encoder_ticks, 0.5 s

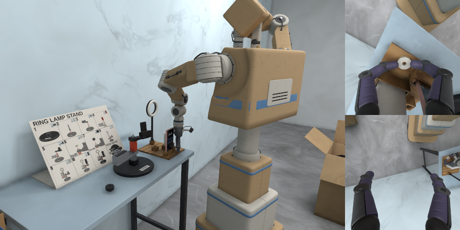R joints -24 146 46 100 -84 49 48, 352 -339 449, 1 1 -100, 0 100 1, 126, tips 0 -74 146, 0 74 147. L joints 78 -4 -122 63 -57 2 124, 392 93 8, -1 0 -100, -80 60 0, 23, tips 0 24 130, 0 -16 130. Torso joints 547. Base. Camera -589 962 555, 74 -62 -25, -64 -77 3
1772,3711,2573,3181,1091,2602,2590,126,0,-74,146,0,74,147,2937,2008,659,2761,1404,2075,3458,23,0,24,130,0,-16,130,547,0,0,2048

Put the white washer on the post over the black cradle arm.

1772,3710,2573,3183,1091,2601,2591,126,0,-74,146,0,74,147,3018,2052,724,2888,1329,2071,3511,7,0,20,129,0,-11,128,547,0,0,2048
